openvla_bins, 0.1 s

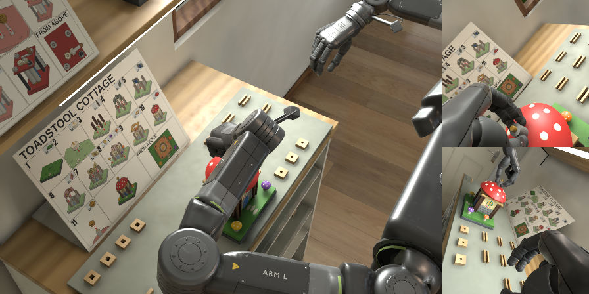R 275 -209 1461, -26 75 61, -80 18 -57, 32, tips 15 24 124, 24 71 125, 7 70 125, -10 41 66, -22 39 59. L 26 26 1250, 1 63 77, 61 61 -51, 10, tips 15 -33 124, 24 -58 125, 6 -58 125, -10 -43 56, -22 -42 51. Base. Camera 2014, 0 -65 -76

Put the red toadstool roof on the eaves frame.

128 128 128 128 128 128 85 128 128 128 128 128 128 128 128 128 128 128 128 128 128 128 127 130 129 128 128 128 0 128 128 128 128 128 128 128 128 128 128 128 128 128 128 128 128 128 128
